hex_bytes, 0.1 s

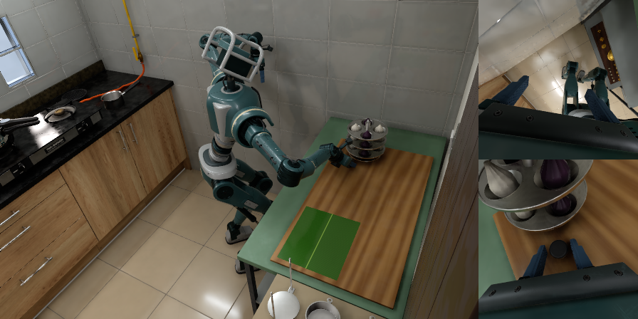R 385 1110 1324, 58 70 41, 58 0 -82, 46. L 4 876 1861, 0 100 0, 28 0 -96, 110. Base. Camera 1143, -7 61 79, 99 12 0

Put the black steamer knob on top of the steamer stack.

7FC8008038008008009D9800800800800800800000800800800
